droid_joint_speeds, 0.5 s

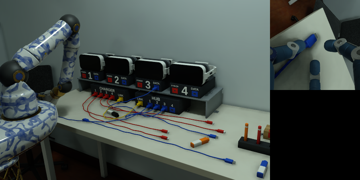R joints 9 56 22 131 -86 -38 52, 341 274 41, -7 82 -57, 83 37 42, 34, tips 0 -26 146, 22 12 146, -22 12 146. Torso joints 573. Base. Camera -526 -1036 612, 76 56 -33, 58 -81 -6

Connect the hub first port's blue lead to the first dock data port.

[-0.14, 0.10, 0.06, -0.07, 0.21, 0.07, -0.21, 0.76, 0.000, 0.000, 0.000, 0.000, 0.000, 0.000, 0.000, 0.000, 0.000, 0.000, 0.000, 0.000, 0.000]
